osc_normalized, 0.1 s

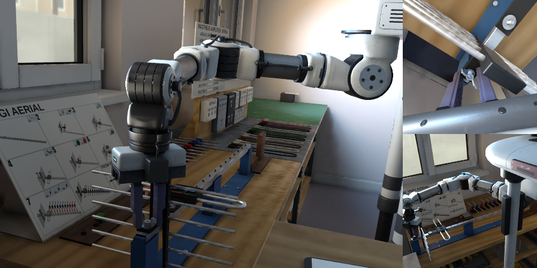R 562 508 128, 0 0 -100, -68 -73 0, 24. Base. Camera 282 1066 410, 32 -92 -21, -94 -34 6

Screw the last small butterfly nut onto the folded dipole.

[0.000, 0.000, 0.066, 0.000, 0.000, 0.000, 0.56, 0.000, 0.000, 0.000]
